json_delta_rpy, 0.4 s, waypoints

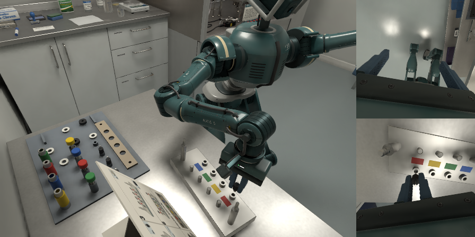R 511 -374 93, -1 0 -100, -84 -54 1, 15. L 377 177 289, 0 0 -100, 0 -100 0, 110. Base. Camera 775 -654 606, -72 28 -63, 35 94 3

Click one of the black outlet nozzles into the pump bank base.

{"right": {"position": {"x": -1.8, "y": 1.4, "z": -9.7}, "rotation": {"roll": 0.5, "pitch": 0.0, "yaw": 0.0}, "grip": 0.00}}
